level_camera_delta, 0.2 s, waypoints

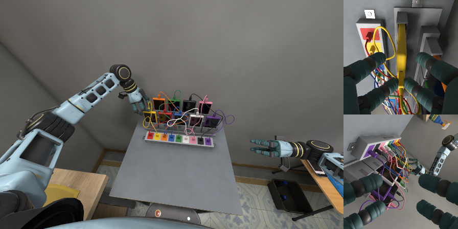R 353 475 237, -95 21 21, -29 -78 -55, 37, tips 19 -27 111, 19 27 111, -19 27 111, -19 -27 111. L -145 450 441, 32 95 -4, 11 1 99, 37, tips 19 26 131, 19 -26 131, -19 -8 128, -19 10 129. Base. Camera 624, 0 75 67, 100 0 0

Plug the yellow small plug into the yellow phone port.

R500500501500500500499t500500500i500501500m500500500r500500500 L500505500500500501499i500500500m500489498r500512498
